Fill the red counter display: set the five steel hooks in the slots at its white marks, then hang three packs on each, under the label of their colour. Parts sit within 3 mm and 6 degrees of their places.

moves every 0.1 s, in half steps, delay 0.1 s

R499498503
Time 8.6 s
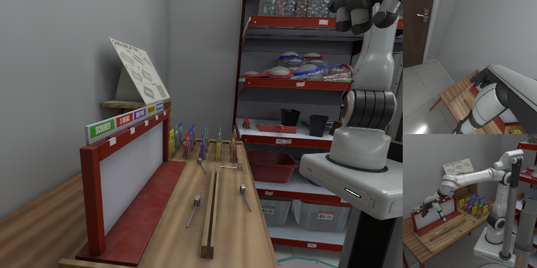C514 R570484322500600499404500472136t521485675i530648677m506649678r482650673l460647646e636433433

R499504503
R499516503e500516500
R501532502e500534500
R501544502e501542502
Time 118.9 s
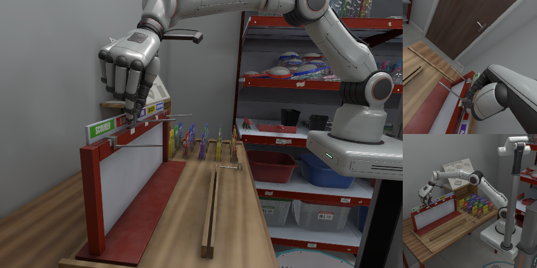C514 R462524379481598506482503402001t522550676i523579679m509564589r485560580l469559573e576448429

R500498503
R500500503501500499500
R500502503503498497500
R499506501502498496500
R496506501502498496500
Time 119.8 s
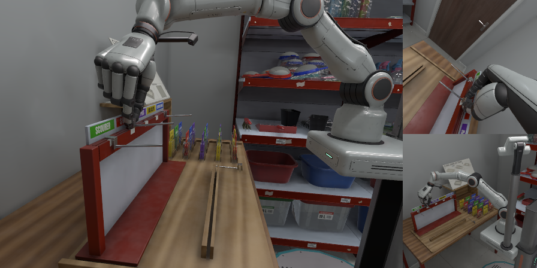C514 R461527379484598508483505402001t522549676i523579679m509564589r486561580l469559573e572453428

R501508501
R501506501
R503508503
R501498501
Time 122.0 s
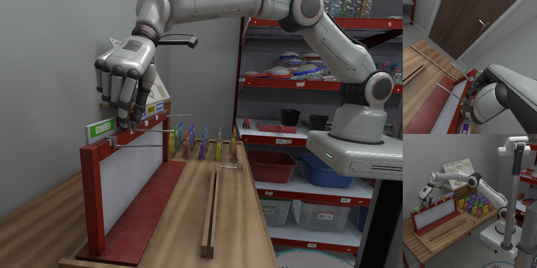C514 R461528379484598508483505402018t521540677i521597678m509562600r486557587l469557580e572453428

R501496501i500499500r500500503l500500502
R501494501i500497500m500500502r500500503l501500501
R501484501i500495500r500500503l501500501
R501470499497500500500i501494500r500500503
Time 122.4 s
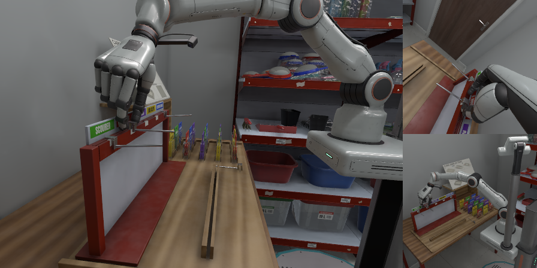C514 R461528379484598508483505402017t521541677i521597678m509561605r486557591l470556584e572453428

R500466492490500501500
R495474483483500502500i500497500
R495490480483500502500
R498506483487500501500
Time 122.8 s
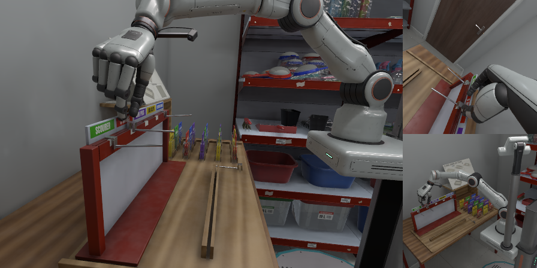C514 R460522375483599498484495401015t521541677i522593678m509561605r486557594l470556584e572454429

R501518489i500499500
R500520497
R503518500m499501500
R503512503i500499500
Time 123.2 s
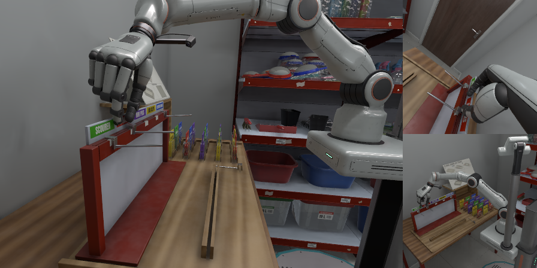C514 R459526373484599496484493402014t521541677i522592678m509561605r486557594l470556584e571455429

R503504503
hold
hold
R503494500t500496500i500503500
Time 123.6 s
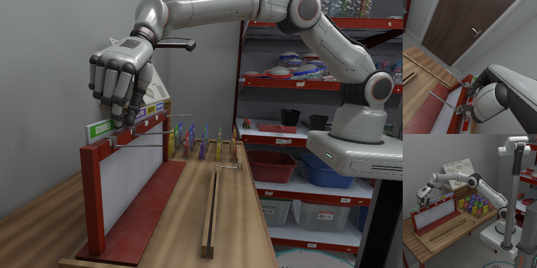C514 R460527373483599496484493402014t521542677i522592678m508562605r486557594l470556584e571455429

R504486502499502501500t501489500i501509500
R511474506499512501500t501484500i501514500m499500500
R519468512500524500500t500485500i500515500
R530474519501536501500
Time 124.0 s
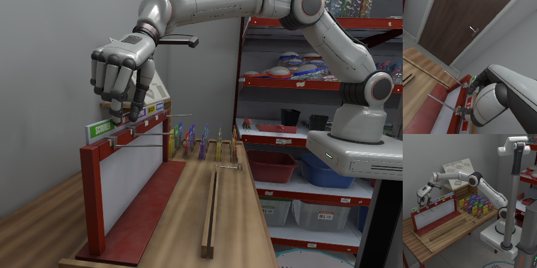C514 R461523374483599497474492404035t522527677i523605678m508562605r486557594l470556584e576448429

R539488529501546501500
R550498541501554501500t500499500
R558506550503556503500i499500500
R558508547503552503500
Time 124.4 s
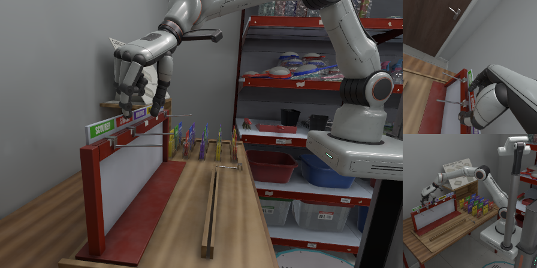C514 R471523383483598504439492421041t521523677i523609678m507562605r486557594l470556584e594432432

R550510541504544502500i499500500m501500500
R543512539506540500500i499500500
R538510533506536500500
R534508529503530500500
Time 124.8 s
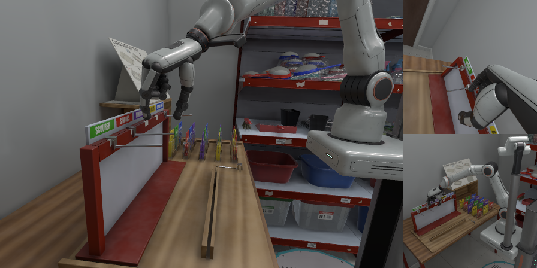C514 R481526391484598510418492444042t521523677i522610678m508562605r486557594l470556584e607425433

R531508529503528500500
R531510529504528499500
R531508526504528499500
R530510527504528499500
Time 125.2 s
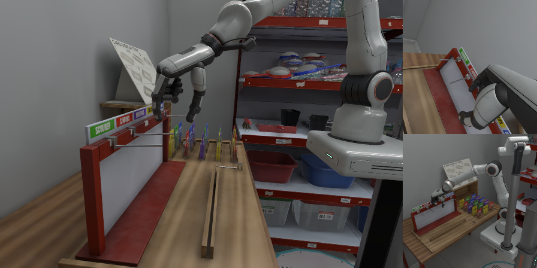C514 R487528397487598513407493463042t521523677i521610678m508562605r486557594l470556584e613422433

R531510529504530502500
R535514533504536502500
R536512537504538499500
R541516543504544499500
